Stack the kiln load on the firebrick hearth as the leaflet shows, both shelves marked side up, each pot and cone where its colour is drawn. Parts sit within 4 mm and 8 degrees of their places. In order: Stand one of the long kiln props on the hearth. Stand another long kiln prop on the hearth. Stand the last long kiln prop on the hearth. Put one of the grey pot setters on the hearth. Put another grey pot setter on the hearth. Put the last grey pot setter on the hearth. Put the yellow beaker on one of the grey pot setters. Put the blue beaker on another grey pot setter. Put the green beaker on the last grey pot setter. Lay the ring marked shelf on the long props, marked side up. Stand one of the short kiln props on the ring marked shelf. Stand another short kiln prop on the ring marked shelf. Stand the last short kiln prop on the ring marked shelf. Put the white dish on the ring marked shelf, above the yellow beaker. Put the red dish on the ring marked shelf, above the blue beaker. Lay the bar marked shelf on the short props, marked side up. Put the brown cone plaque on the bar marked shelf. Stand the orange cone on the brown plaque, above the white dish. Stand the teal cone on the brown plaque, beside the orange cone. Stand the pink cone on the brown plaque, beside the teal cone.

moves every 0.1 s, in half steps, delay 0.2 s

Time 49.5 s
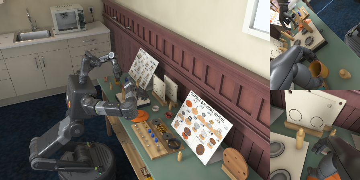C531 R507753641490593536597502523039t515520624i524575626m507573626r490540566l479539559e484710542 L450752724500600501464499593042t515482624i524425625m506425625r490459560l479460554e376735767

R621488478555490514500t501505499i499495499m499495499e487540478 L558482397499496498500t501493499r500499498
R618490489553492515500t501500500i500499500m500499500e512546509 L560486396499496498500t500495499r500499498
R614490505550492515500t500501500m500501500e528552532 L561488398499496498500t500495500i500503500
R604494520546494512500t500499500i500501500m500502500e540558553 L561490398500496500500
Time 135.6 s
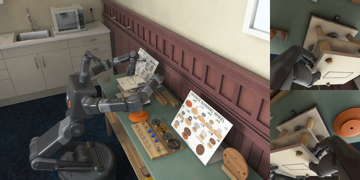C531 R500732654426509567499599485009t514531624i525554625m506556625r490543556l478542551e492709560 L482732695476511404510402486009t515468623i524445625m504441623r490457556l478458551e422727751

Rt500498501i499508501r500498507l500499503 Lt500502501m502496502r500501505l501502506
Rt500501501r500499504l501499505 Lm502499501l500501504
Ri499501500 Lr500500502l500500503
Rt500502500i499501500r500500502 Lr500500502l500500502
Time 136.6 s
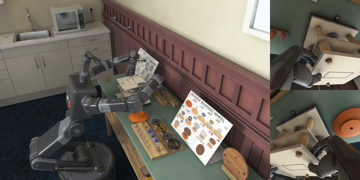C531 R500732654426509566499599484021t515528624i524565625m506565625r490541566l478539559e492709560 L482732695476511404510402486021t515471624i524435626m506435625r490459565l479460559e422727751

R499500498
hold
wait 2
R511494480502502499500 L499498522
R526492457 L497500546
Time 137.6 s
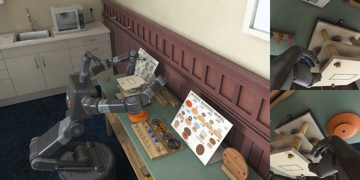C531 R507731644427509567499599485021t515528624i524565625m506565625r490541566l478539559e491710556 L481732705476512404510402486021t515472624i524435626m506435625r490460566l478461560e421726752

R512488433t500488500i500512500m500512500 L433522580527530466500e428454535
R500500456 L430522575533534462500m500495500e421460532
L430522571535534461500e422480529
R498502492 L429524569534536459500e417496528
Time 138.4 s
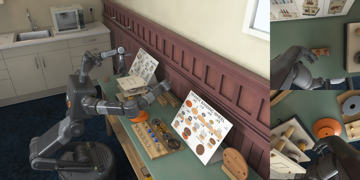C531 R512729626426509567499599485052t515513624i524580625m506581625r490541566l478539559e487711547 L456744735459560431456421458046t515484624i524423626m506422625r490460566l478461560e391717765

L424528565534536459500
L425528562534536459500
L423530563534536459500
L422530561534534459500
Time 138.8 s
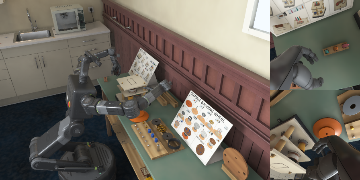C531 R512729627426509567499599485052t515513624i524580625m506581625r490541566l478539559e487711547 L442750750466584457426448457046t515484624i524423626m506422625r490460566l478461560e369721767

L421534562534534459500
L422536561532534460500
L424540560529530467500e378520430
L431542556522524474500e403520434
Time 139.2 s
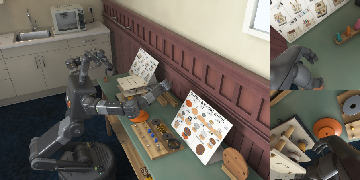C531 R511729627426509567499599485052t515513624i524580625m506581625r490541566l478539559e487711547 L427758763485598485407480468046t515484624i524423626m506422625r490460566l478461560e340726761

L449540544513516483500e441516454
L467532531507508492500
L485518514503502498500
hold
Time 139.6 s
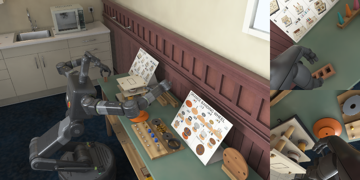C531 R511729627426509567499599485052t515513624i524580625m506581625r490541566l478539559e487712547 L416766774499600499402499481046t515484624i524423626m506422625r490460566l478461560e320729748

hold
hold
hold
hold
hold
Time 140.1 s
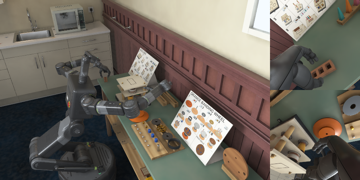C531 R511729627426509567499599485052t515513624i524580625m506581625r490541566l478539559e487711547 L415768776500600500402500481046t515484624i524423626m506422625r490460566l478461560e318729747

R498498497 L501496497
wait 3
L500510500t500496500i499502500m500501500
L500522500t501489498i499505499m500504499r500500499l501499499
L500530500t500496500i500502500m500501500r500500501l501500500
L497530499t501490498i500505499m500505499r500500499l500500499
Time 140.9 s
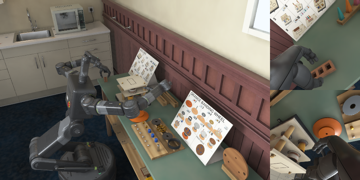C531 R511729626426509567499599485052t515513624i524580625m506581625r490541566l478539559e487711547 L415769776500600500402500481043t515482624i524423626m506423625r490460566l478461560e319729747

L497522499t500502501i500501501m500501501r500500501l500500501
L499512498t500498500i500504500m500504500
Lt499505501i500504500m500504500
L499500498i500505500m500505500
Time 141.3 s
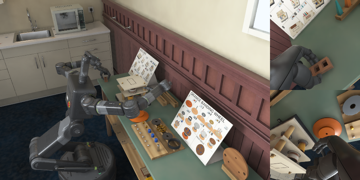C531 R511729626426509567499599485052t515513624i524580625m506581625r490541566l478539559e487711547 L415775776500600500402500481033t515475624i523428625m506427625r490460566l479461559e318729747

Li500504500m500504500
Lt501487498i499505499m500504499r500500499l500500499
Lt503469491i498513496m500512496r500500497l500500497
Lt505456481i498520492m499518491l501500497
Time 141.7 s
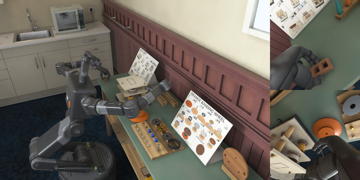C531 R511729626426509567499599485052t515513624i524580625m506581625r490541566l478539559e487711547 L415775776500600500402500481031t515479624i524432625m506432625r490460566l479461560e318729747

L501486495499500498500t504463484i498520493m499517492r500500497
L504468491t503467487i498519494m499517493r500500497l501499497
L515446478t503471489i498515495m499515494
L529432458502500499500t502476492i499513496m500511496r500500497e515504514
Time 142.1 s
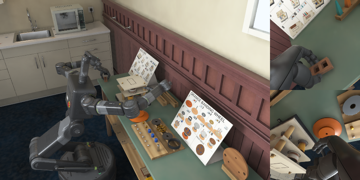C531 R511729627426509567499599485052t515513624i524580625m506581625r490541566l478539559e487711547 L415774775500600499402500481025t515473624i524433625m506432624r490460563l479461557e318729747

L541424439502498499500t501483495i499509498m500508498r500500497l500500498e527502523
L548422428t501488497i499507499m500505499l500500498e540500532
L551422421500496500500t501491498i499505499m500504499r500499497l500500498
L554426418500494500500t500494499i499504499m500503499l500499498
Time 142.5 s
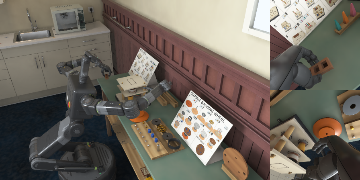C531 R511730626426509567499599485052t515513624i524580625m506581625r490541566l478539559e487712547 L422761767501600500402501480027t515474624i524433625m507432625r490460560l479460554e321729749

L553430416500494500500i500505499m500504499
L555432415500494500500t501489498i499507498m499506498r500499499
L556434414t501486497i499508498m499507498l500499499
L558438413499494498500r500499499
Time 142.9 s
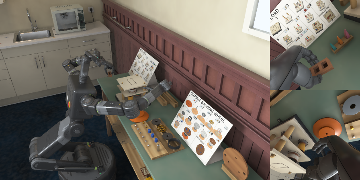C531 R511729626426509567499599485052t515513624i524580625m506581625r490541566l478539559e487711547 L432747751501600501403501477028t515476624i524433625m507432625r490459557l478459552e333727757

L560440412499494498500r499499499e630464536
L559440410500494500500i500507498r499499499e634450524
L559442410500494500500e638448510
L559448407e639444496
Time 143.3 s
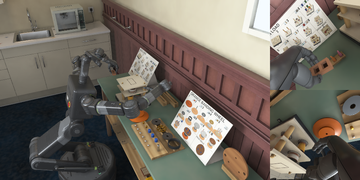C531 R511729626426509567499599485052t515513624i524580625m506581625r490541566l478539559e487711547 L444736734501600500404501473027t515475624i523433625m506433625r490458556l478458551e356722766

L561452406498496501500t501487497i499506499m500505498r500499500
L561452406500494500500
L561454406500494500500
L560458405499496498500t501488497
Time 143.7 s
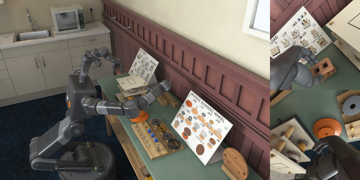C531 R512730626426509567499599485052t515513624i524580625m506581625r490541566l478539559e487711547 L456726716500600500405500470027t515475624i524433625m506433625r490457556l478458551e383711765

L562464404499496498500i499506498e597434436
L564468403499494498500t501489497m500505498e582426429
L564474403500494500500t501489498e578436424
L564482403500496500500t502486497i499507498m500506498e580452419
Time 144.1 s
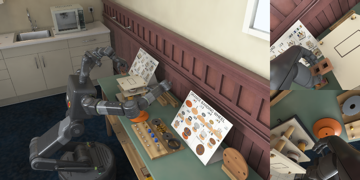C531 R512730626426509567499599485052t515513624i524580625m506581625r490541566l478539559e487711547 L469718697500600500406500466027t515475624i523433625m506432625r490457556l478458551e406699755

L559494410499496498500t502481495i499509498m500508497e576474423
L549506425t502480495e561486434
L534518448t502481495
L520528467t502482495
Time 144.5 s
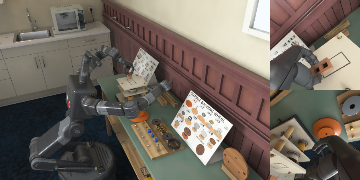C531 R512730626426509567499599485052t515513624i524580625m506581625r490541566l478539559e487711547 L481716678500600500407500463027t515475624i523433625m507433625r490457556l478458551e421688740

L509526483t502484496i499509498m499507498
L501514495t501485496i499508498
Lm499506498
Lt501487497i499507498m500506498
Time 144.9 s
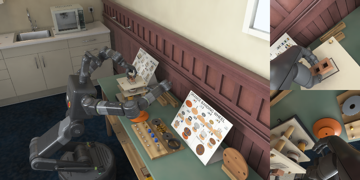C531 R512730626426509567499599485052t515513624i524580625m506581625r490541566l478539559e487711547 L486721672501600500407501463027t515475624i523433626m506433625r490457556l478458551e428689733

hold
hold
Lt501488497
L497498502t501487497
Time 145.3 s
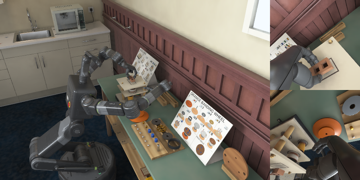C531 R512730626426509567499599485052t515513624i524580625m506581625r490541566l478539559e487711547 L486721672501600500407501463027t515475624i523433625m506432625r490457556l478458551e428689733

L495498503
hold
Lt501486497
L497498502
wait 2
L498504501501498502500
L500510500501496502500
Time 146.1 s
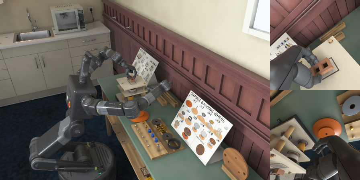C531 R512730626426509567499599485052t515513624i524580625m506581625r490541566l478539559e487711547 L485721672501600500407501463027t515475624i523433625m506432625r490457556l478458551e428689734

L500514500
L498514501
L497510502t501487497i500506498m500505498
L497506502t501490498i500505499m500504499
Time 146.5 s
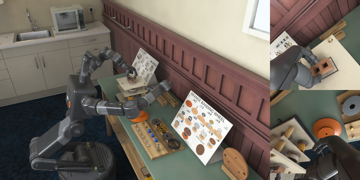C531 R512730626426509567499599485052t515513624i524580625m506581625r490541566l478539559e487711547 L486724672500600500408500461027t515475624i523433625m506432625r490457556l478458551e429690733

L497502499t500496499i500502499m500502499
L497502499t500501500i499500500m499500500
Lt500501500i499499500m500499500
Lt500502500i500498500m500498500
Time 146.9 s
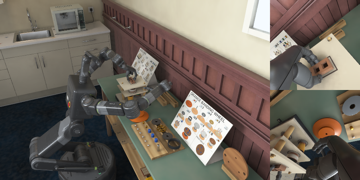C531 R512730626426509567499599485052t515513624i524580625m506581625r490541566l478539559e487711547 L486725672500600500408500461028t515476624i524432625m507432625r490457556l478458551e429691734

Lt500502500i500497500m500497500
Lt500505500i500495500m500495500r500501501l500500501
Li500494500m500495500r500502503l500502504
Lr500503505l500501503
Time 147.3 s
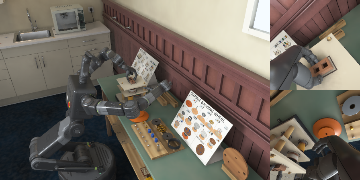C531 R512730626426509567499599485052t515513624i524580625m506581625r490541566l478539559e487711547 L486726672500600500408500461033t515478624i523430625m506429625r490457556l478458551e429691734

L497494502r500501506l501502505
L498484501l500500503
L498472501r500500504l500500503
L498458501r500500502l500500502
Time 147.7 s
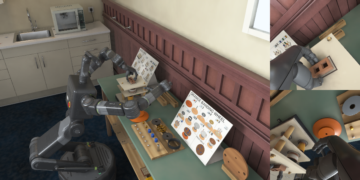C531 R512730626426509567499599485052t515513624i524580625m506581625r490541566l478539559e487711547 L486725672500600500408500461042t515482624i523425625m506425625r490459562l478460556e429691734

L498450501r500500502
L497454502r500500502
L496464500l501500501
L496480500
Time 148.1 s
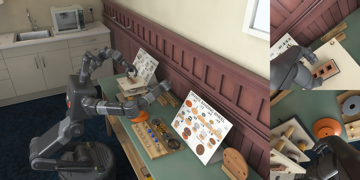C531 R512730626426509567499599485052t515513624i524580625m506581625r490541566l478539559e487711547 L486717672500600500408500461042t515482624i523425625m506425625r490459565l478460558e428688732

L498492501
Ll500501501
hold
hold
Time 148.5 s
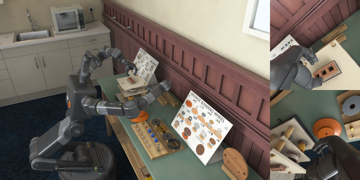C531 R512730626426509567499599485052t515513624i524580625m506581625r490541566l478539559e487711547 L486714672500600500408500461042t515482624i523425625m506425625r490459566l479460559e428686731

Li500499500
Lt500507501i499491502m499509497
Lt500518501i496480501m499522480
Lt500526499i494475499m499529461
Lt501523498i494480497m500521456
Li498489497m500507473
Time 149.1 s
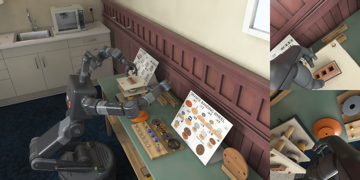C531 R512730626426509567499599485052t515513624i524580625m506581625r490541566l478539559e487711547 L486714672500600500408500461052t514494626i521410627m506442613r490460566l478461560e428686731

Li497496498m501503490
Lm501501496
hold
hold
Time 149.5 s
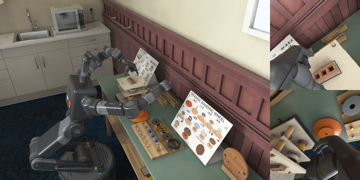C531 R512730626426509567499599485052t515513624i524580625m506581625r490541566l478539559e487711547 L486714672500600500408500461069t516511623i516398625m506457578r490460566l478461560e428686731

Li500496499
L497498502t500496501i500501500
L489500518t500489501i500507500
L481504539t500484501i500513501
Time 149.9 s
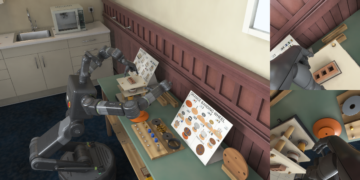C531 R512730626426509567499599485052t515513624i524580625m506581625r490541566l478539559e487711547 L486714672500600500408500461070t515512623i515397625m506457575r490460566l478461560e428686731

L469512569t499486500i500513500e459518556
L458520591t499488500i500512500e439526575
L454528603t500487500i500512500
L454538603500502500500t500486500i500513500
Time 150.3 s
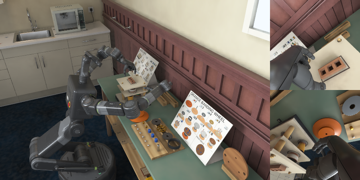C531 R512730626426509567499599485052t515513624i524580625m506581625r490541566l478539559e487711547 L482716681500600500408500461046t515495624i515411625m506457575r490460566l478461560e424688737

L456546600t500488500i500512500
L457554597t500491500i500512500
L457562592t500492500i500505500
L457568590t500493500i500505500e406560553
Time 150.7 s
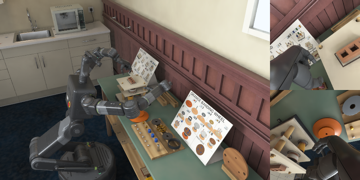C531 R512730626426509567499599485052t515513624i524580625m506581625r490541566l478539559e487711547 L473724701500600500407500462023t515480624i515426625m506457575r490460566l478461560e409697753

L462574585t500497500i500504500e406556541
L465578578t500500499i500502500
L467582570t501489497i502513497m500499498r500500498l501500499
L471582561500502500500t500501500i500501500m500499500r500501500l501500500
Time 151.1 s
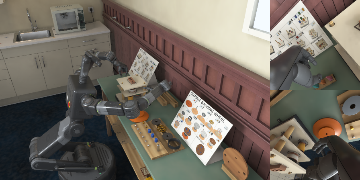C531 R511729626426509567499599485052t515513624i524580625m506581625r490541566l478539559e487711547 L466738719500600500407500462013t515474624i515433626m506457575r490460566l478461560e391709764

L478570545t501491498i501509497m500500498r500500499l501500499
L485554530t500504501i499494501m500500499
R499498498 L492532514t500503501m500500501r500500501l500500501
Lr500500501l500500501
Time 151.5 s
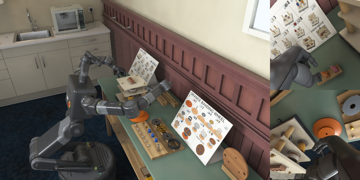C531 R511729626426509567499599485052t515513624i524580625m506581625r490541566l478539559e487711547 L461754730500600500407500463005t516468623i516440624m506456573r490460566l479461559e376719767

Lm500500501
hold
hold
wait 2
L499498498
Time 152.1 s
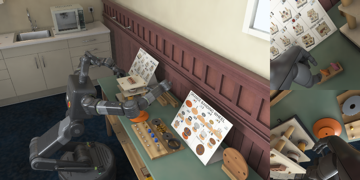C531 R512730626426509567499599485052t515513624i524580625m506581625r490541566l478539559e487711547 L460757731500600500407500463012t515473624i516434625m506456574r490460566l479461560e373721767

L501498497
hold
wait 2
L497516499t500497500i500502500
L497534499t500494499i500504499r500500499
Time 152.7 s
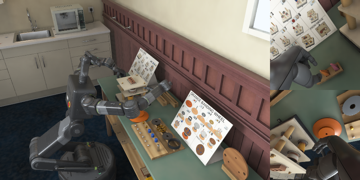C531 R512730626426509567499599485052t515513624i524580625m506581625r490541566l478539559e487711547 L461757731500600500407500463012t515473624i516434625m506456574r490460566l479461560e373721767

L497546499500498500500t501481495i502517495m500500497r500500497l500499498
L500542500t500497500i500502500m499500500r500500499l500499500
L499532498t500500502i500499502m500500501r500500501l500500501
L497520499t500499500i500501500m500500501r500500501l500500501
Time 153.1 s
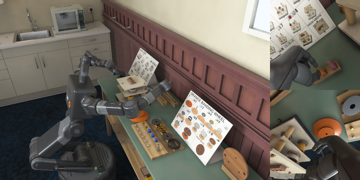C531 R512730626426509567499599485052t515513624i524580625m506581625r490541566l478539559e487711547 L461763731500600500407500462000t516462622i516444623m506456573r490460565l479461559e373723768

Lt503478491i504522491m500500497r500500498l500500498
Lt505462479i507537479r500500497l501500497
Lt505463479i505536478m500500497r500500497
Lm500500497r500500497l501499498
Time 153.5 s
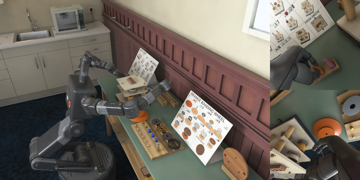C531 R512730626426509567499599485052t515513624i524580625m506581625r490541566l478539559e487711547 L461767731500600500407500462000t516462623i521443624m506456572r490460564l478460558e372725768

L499498498t506463479m500500497r500500497l501500498
L499486498m500500497l500500498
L499464498500502500500t507465480i506532480m500500497r500500497l500500498
L496434493t507467482i506531482m500500497l500500498e504472500
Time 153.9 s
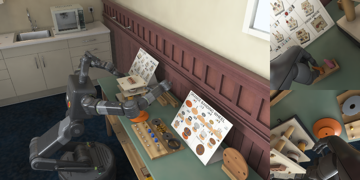C531 R512730626426509567499599485052t515513624i524580625m506581625r490541566l478539559e487711547 L461767731500600500407500462000t514462623i517444624m506456568r490460561l479460556e372725768

L488412484t507469484i505529484m500500497r500499497l500499498e512468497
L483400471t507470485i505528485m500500497l500499498e523464496
L481396460t507471486i505527486m500499498l500499498e530462496
L484396449t508473486i505526486m500499498r500499499e543448491
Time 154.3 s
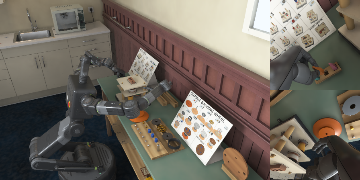C531 R512729626426509567499599485052t515513624i524580625m506581625r490541566l478539559e487711547 L459754729500600500407500463000t513461623i517444624m506456565r490460558l478460553e373721767

L489400442t508473487i505526487l500499499
L497406435t507474488i504525488r499499499
L505416430i505525487r499499499
L512424426i505525487r500499499
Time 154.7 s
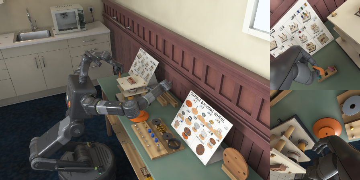C531 R511729626426509567499599485052t515513624i524580625m506581625r490541566l478539559e487711547 L457734719500600500407500463000t514461623i516443624m506455563r490459557l478458551e381711766

L521428421t506475489i504524488r500499499
L530432416e579432449
L537442413e576432440
L545452411e563426433
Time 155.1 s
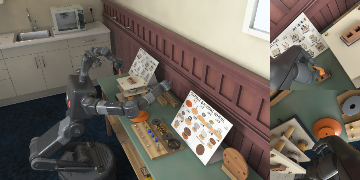C531 R512730626426509567499599485052t515513624i524580625m506581625r490541566l478539559e487711547 L460719704500600500407500463000t515462623i516444624m506455562r490457556l478458551e396699760

L553460411t506476489i504523489e562434427
L558468413e566448422
L565478413e572466421
L567488417t505475488i503524488
